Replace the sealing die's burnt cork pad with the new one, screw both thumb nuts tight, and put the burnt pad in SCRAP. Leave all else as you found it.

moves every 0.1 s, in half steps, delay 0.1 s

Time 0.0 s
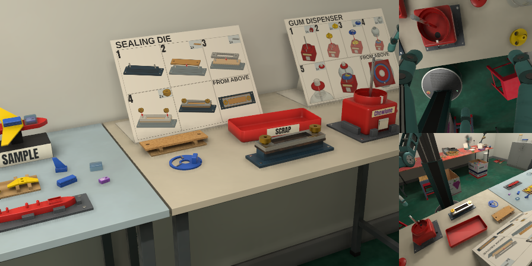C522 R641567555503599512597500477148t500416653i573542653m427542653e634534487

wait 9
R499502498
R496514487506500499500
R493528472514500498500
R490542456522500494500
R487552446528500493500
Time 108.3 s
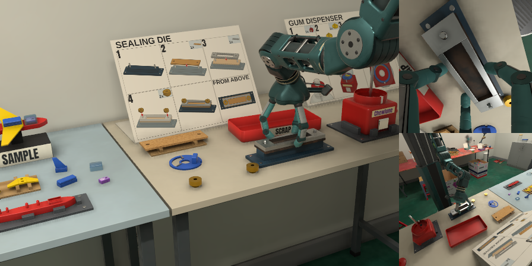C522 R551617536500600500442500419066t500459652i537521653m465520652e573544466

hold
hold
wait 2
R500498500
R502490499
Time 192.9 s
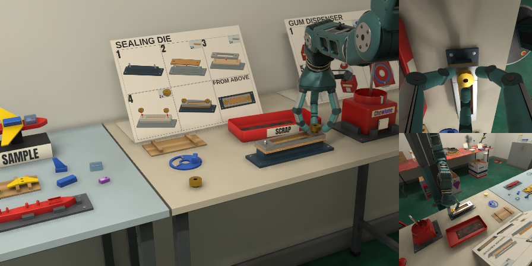C522 R569612541498599490486490402037t500473652i523513653m477513653e581542466

R500500500500504500500t500505500i495497500m504497500
R500500500500506500500t500505500i495497500m504497500
R500500500500512500500t500499500i499499499m502499500
R499500498500526500500t500506497i491495495m508495496
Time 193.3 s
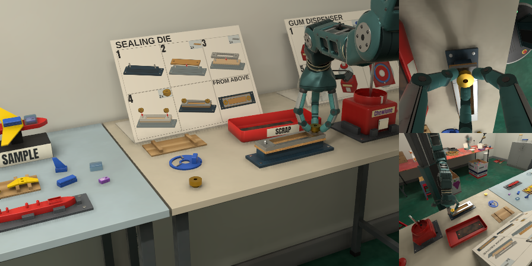C522 R570612541498599490483490402027t500478653i519511653m481511653e581542466

R499500498500558500500t500513494i483490490m516491491
R500500500500592500500t500519491i478487487m522487487
R500500500500608500500m521488488
R500498500500612500500i480488488m520488488
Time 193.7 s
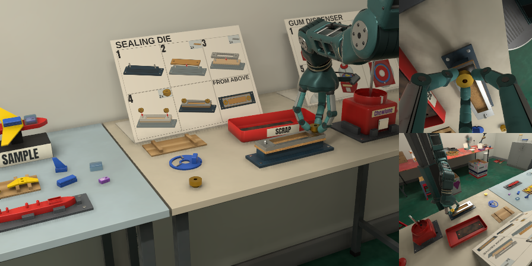C522 R570612541494599491445489417024t500478652i517510652m482510652e579541468

R500498500500610500500t500517492
R500498500500612500500m520488488
R500498500498610501500
R500498500498610501500
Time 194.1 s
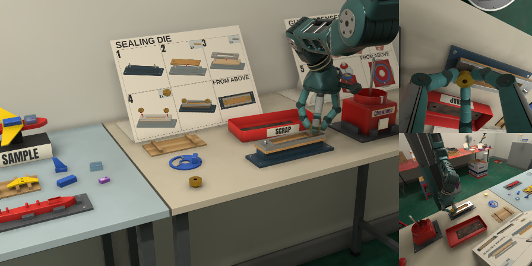C522 R569612541489599499402489484024t500478652i517510652m482510652e575536477

R500498500498610501500
R502498499498610501500
R501498497498610501500
R501498497500612500500
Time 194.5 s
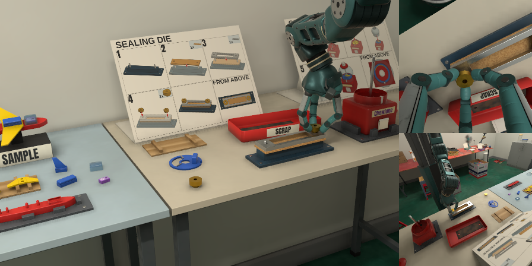C522 R569612541491599507421489560024t500479652i517510652m482510652e575529488

R499498498500612500500
R499498498498610501500
R499500498499610503500m520487488
R499500498501612502500m520487488
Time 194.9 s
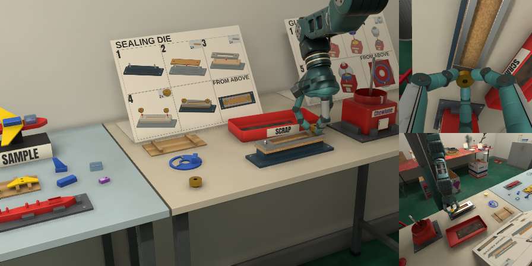C522 R569612541500599510490490599024t500479652i517510652m482510652e577524494

R499498498501610502500i481488489m520487488
R499500498501610502500i481488489m520487488
R499500498501612502500i480488489m520487488
R499500498503612501500i480488488m520487488
